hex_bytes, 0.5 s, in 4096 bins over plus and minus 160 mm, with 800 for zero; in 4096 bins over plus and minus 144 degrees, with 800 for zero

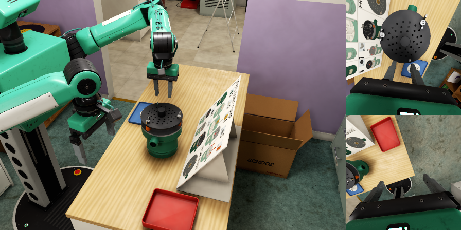R -199 554 561, 1 100 0, -45 0 -89, 110. L -33 637 927, 0 100 1, -98 0 20, 40. Base. Camera 873, 0 63 78, 100 -1 0

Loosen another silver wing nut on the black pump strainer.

7FF80F802800800800000D2294B7C27FF7FE848A3A800800800
